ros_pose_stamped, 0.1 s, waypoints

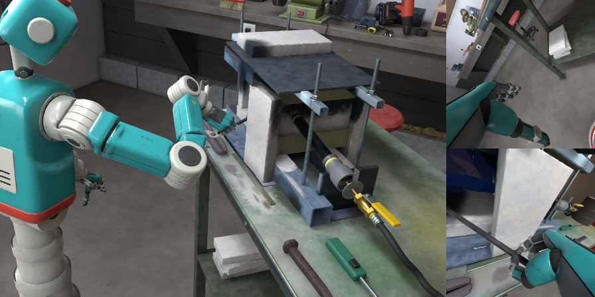R 362 -333 976, 55 -3 -83, -6 -100 0, 0, tips 12 23 73, 12 34 73, 4 29 41, -7 28 37, -14 28 33. L 208 -7 750, 0 0 -100, -100 0 0, 63, tips 10 8 81, 14 -69 82, 3 -70 83, -8 -70 80, -19 -69 68. Camera -620 -773 1516, 80 37 -48, 44 -90 5
right_pose: {position: {x: 0.3621, y: -0.3328, z: 0.9764}, orientation: {x: 0.957, y: -0.031, z: 0.288, w: 0.008}}
right_gripper: {position: 0.0000}
right_thumb: {thumb_x: 0.0120, thumb_y: 0.0230, thumb_z: 0.0730}
right_index: {index_x: 0.0122, index_y: 0.0344, index_z: 0.0735}
right_middle: {middle_x: 0.0039, middle_y: 0.0294, middle_z: 0.0409}
right_ring: {ring_x: -0.0070, ring_y: 0.0284, ring_z: 0.0371}
right_little: {little_x: -0.0143, little_y: 0.0280, little_z: 0.0332}
left_pose: {position: {x: 0.2077, y: -0.0071, z: 0.7504}, orientation: {x: -0.707, y: 0.707, z: 0.002, w: 0.000}}
left_gripper: {position: 0.0634}
left_thumb: {thumb_x: 0.0099, thumb_y: 0.0076, thumb_z: 0.0813}
left_index: {index_x: 0.0139, index_y: -0.0694, index_z: 0.0821}
left_middle: {middle_x: 0.0027, middle_y: -0.0697, middle_z: 0.0827}
left_ring: {ring_x: -0.0083, ring_y: -0.0702, ring_z: 0.0802}
left_little: {little_x: -0.0186, little_y: -0.0687, little_z: 0.0676}

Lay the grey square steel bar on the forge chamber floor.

right_pose: {position: {x: 0.4027, y: -0.3281, z: 0.9717}, orientation: {x: 0.947, y: -0.138, z: 0.288, w: 0.043}}
right_thumb: {thumb_x: 0.0150, thumb_y: 0.0439, thumb_z: 0.0560}
right_index: {index_x: 0.0172, index_y: 0.0167, index_z: 0.0564}
right_middle: {middle_x: 0.0039, middle_y: 0.0295, middle_z: 0.0410}
right_ring: {ring_x: -0.0072, ring_y: 0.0286, ring_z: 0.0371}
right_little: {little_x: -0.0140, little_y: 0.0274, little_z: 0.0336}
left_pose: {position: {x: 0.2079, y: -0.0063, z: 0.7503}, orientation: {x: -0.707, y: 0.707, z: 0.001, w: 0.000}}
